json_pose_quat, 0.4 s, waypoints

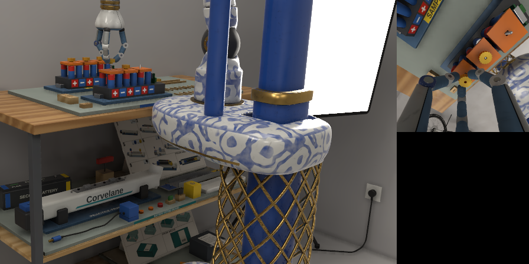R 391 145 1006, 2 -1 -100, -98 -19 -2, 22, tips 0 -16 145, 18 8 146, -19 8 146. Base. Camera -907 1133 1186, 65 -72 -24, -73 -68 5
{"arm": {"position": [0.391, 0.145, 1.006], "rotation": [0.001, -0.770, 0.638, -0.012], "gripper": 0.022, "thumb": [0.000, -0.016, 0.145], "index": [0.018, 0.008, 0.146], "middle": [-0.019, 0.008, 0.146]}, "base": [0.000, 0.000, 0.000]}

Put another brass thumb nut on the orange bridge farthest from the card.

{"arm": {"position": [0.387, 0.148, 0.998], "rotation": [0.001, -0.770, 0.638, -0.013], "gripper": 0.008, "index": [0.013, 0.008, 0.143], "middle": [-0.013, 0.007, 0.144]}}
